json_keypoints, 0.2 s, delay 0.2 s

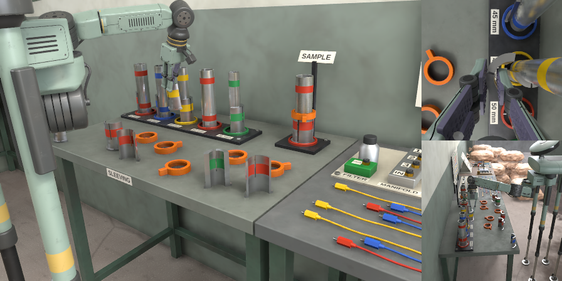R 739 203 154, 4 37 -93, 100 0 4, 12. Base. Camera -152 -756 412, 71 62 -34, 65 -76 -5
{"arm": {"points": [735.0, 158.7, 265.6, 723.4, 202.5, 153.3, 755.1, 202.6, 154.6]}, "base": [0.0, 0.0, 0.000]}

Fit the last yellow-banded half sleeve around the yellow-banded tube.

{"arm": {"points": [731.7, 210.0, 252.5, 753.4, 251.8, 141.7, 770.4, 241.3, 142.9]}, "base": [0.2, 0.1, 0.000]}
